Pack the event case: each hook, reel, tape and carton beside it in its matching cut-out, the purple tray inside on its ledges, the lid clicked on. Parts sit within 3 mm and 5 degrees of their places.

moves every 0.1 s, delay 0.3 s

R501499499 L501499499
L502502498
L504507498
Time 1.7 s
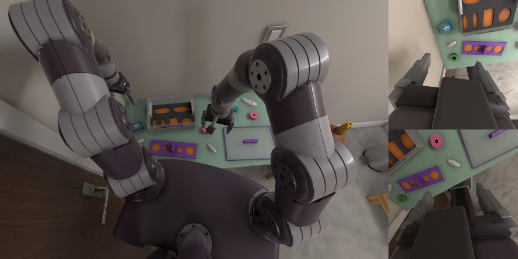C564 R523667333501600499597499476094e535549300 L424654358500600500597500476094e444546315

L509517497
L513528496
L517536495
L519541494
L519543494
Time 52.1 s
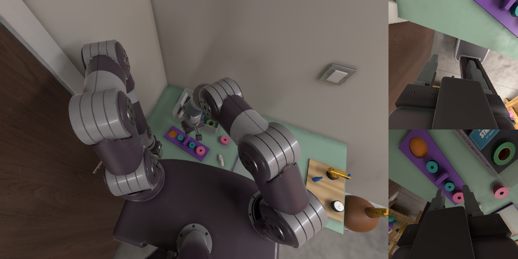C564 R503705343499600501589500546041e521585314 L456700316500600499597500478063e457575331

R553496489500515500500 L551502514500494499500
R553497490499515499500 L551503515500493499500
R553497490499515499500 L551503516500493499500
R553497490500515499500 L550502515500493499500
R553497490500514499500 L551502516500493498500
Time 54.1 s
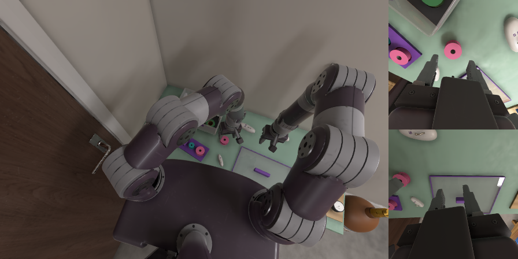C564 R586700329500600500597500476041e579575312 L542715345499600499599501515063e517597322

hold
hold
R497499500 L497499500
hold
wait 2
L498504500
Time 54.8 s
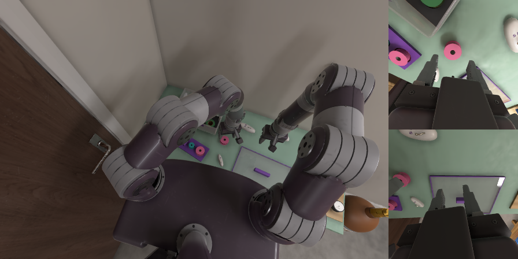C564 R586700330500600500597500476041e578575312 L541715345500600500599500515063e517597323

L498511500
L498520500
L498525501
L498525500
L499521499
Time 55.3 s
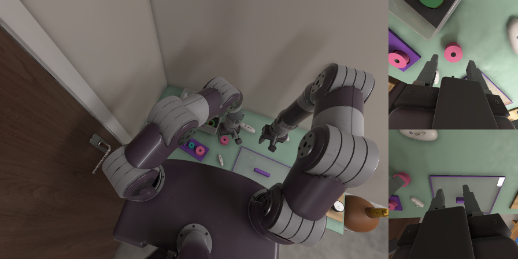C564 R586700330500600500597500476041e578575312 L541720346500600499599500515063e517601323

L499514499
L499508499
L499503500
hold
hold
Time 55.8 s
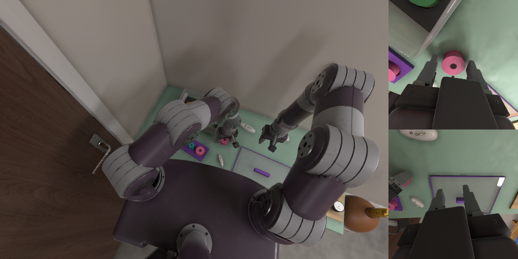C564 R586700330500600500597500476041e578575312 L541730346500600499599500515063e517611323

hold
L499499499500500500460
L499499499500500500460
L499499499500500500460
L499499499500500500490
L499496499500500500490
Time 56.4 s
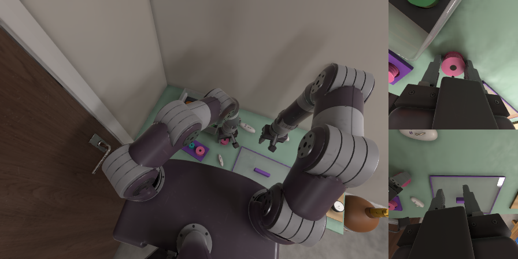C564 R586700330500600500597500476041e578575312 L541731346500600500599500515047e517612324

L499490499501500499490
L499479500
L499465500500500500500
L497459499
L495459500
L486464502
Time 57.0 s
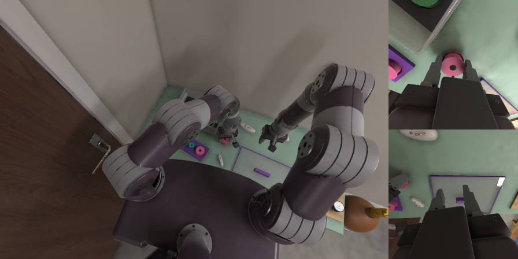C564 R586700330500600500597500476041e578575312 L541724346501600501599499515047e517603323

L473472503
L461480505
L452488506
L448494507
L447497507
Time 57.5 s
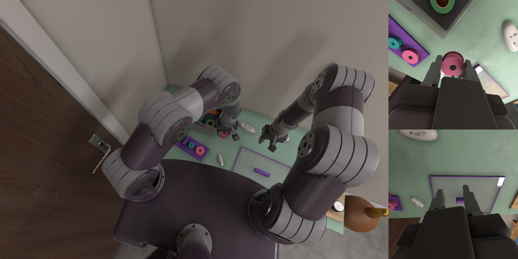C564 R586700330500600500597500476041e578575312 L532706347501600500599499515047e509585325

L447499506
L447500506
L448499507
L448499507
L447502506
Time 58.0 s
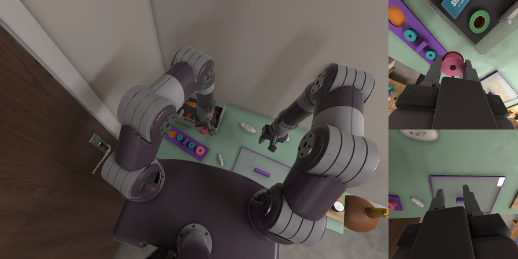C564 R586700330500600500597500476041e579575312 L505703350501600500599499515047e493579332

R499499499 L447505506
L451511506
L458520505
L469526503
L481527501
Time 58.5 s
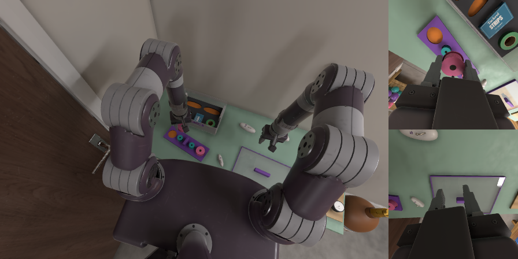C564 R586700330500600500597500476041e579575312 L478705353501600500599499515047e473581338

L490523500
L496515500
L499508499
hold
L500500499500501500500
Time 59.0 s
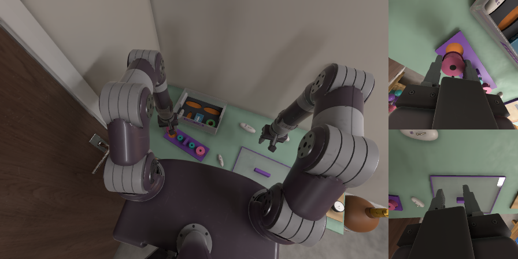C564 R586700330500600500597500476041e579575312 L466718354500600499599500515047e466593342

hold
hold
hold
hold
L501499499
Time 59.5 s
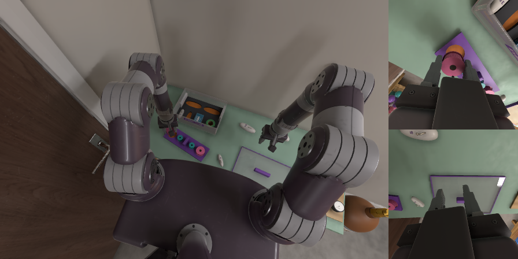C564 R586700330500600500597500476041e579575312 L466719354500600500599500514047e466593342

hold
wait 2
L501503500
L503508501
L503513501
L501517499
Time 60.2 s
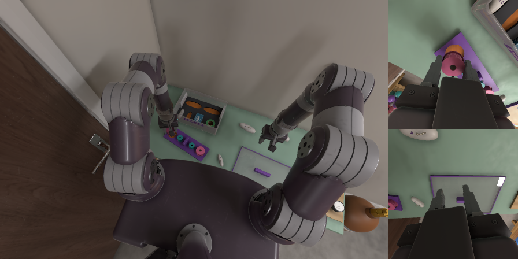C564 R586700330500600500597500476041e579575312 L466720355500600500599500514047e466594342

L500516499
L500513499
L500508499
L500504499
hold
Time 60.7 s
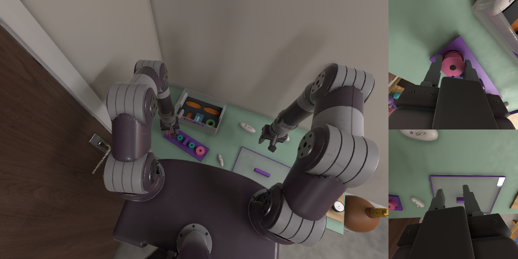C564 R586700330500600500597500476041e579575312 L467728355500600499599500514047e467602343

L500500500
hold
hold
L500500500501500500511
hold
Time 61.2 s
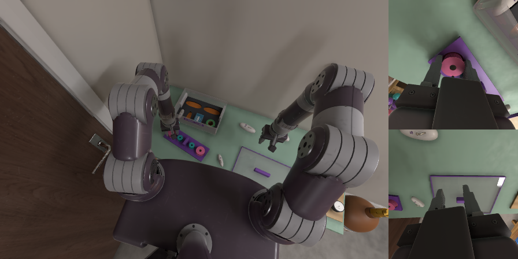C564 R586700330500600500597500476041e579575312 L467730355500600499599500515047e467604344

L500500499500500500500
hold
L500495499
L500489499
Re500501499 L500479499e500482494
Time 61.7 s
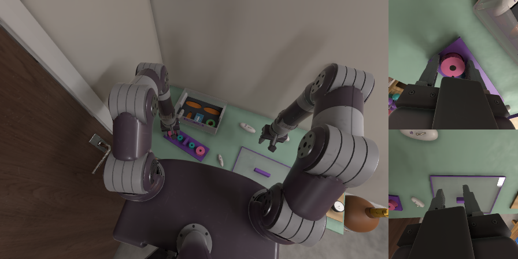C564 R586700330500600500597500476041e579575312 L467730355500600500599500515058e467604343

L501466499
L508460495
L519460488500499500500
L529468482
L538479477499499500500
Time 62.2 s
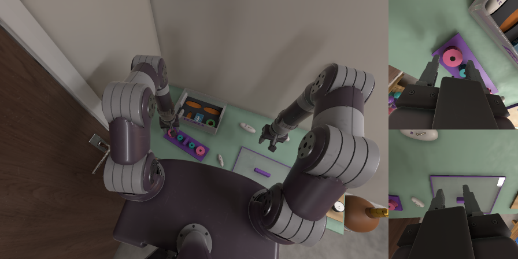C564 R586700330500600500597500476041e579575312 L469716354500600500599500515058e468590340

L543488474499498500500
L544495473499498500500e538496481
Re500501500 L544498474e535500475
L545499473500498500500e536501475
L545499473e537501477
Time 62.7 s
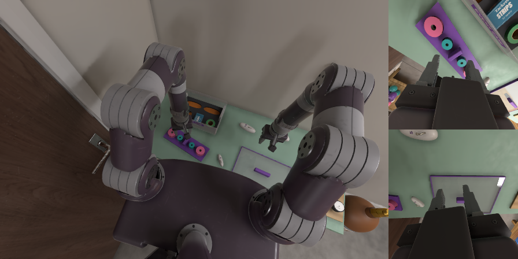C564 R586699330500600500597500476041e578575312 L489705343500600500598500518058e485579332

L545500473500498499500e535502477
L545500473e533503476
Re500500501 L545500473499499500500e530504474
L544502474499498500500
L542506475
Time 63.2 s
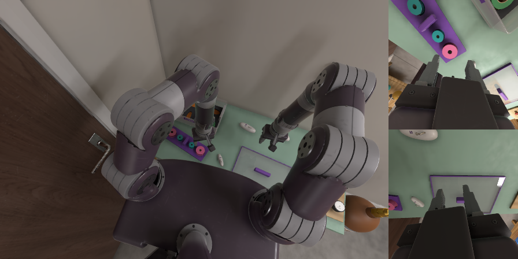C564 R586699330500600500597500476041e578574312 L513705330500600500598500521058e505579319

L535512478500499499500
L525516484
L516516490
L507513495
L501508498
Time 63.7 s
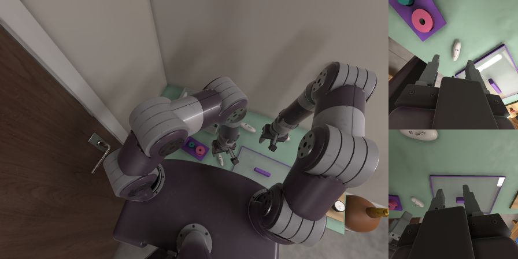C564 R585699330500600500597500476041e578574312 L533710319499600500597501523058e518586308

hold
hold
hold
L499505499500500499480
L498512499
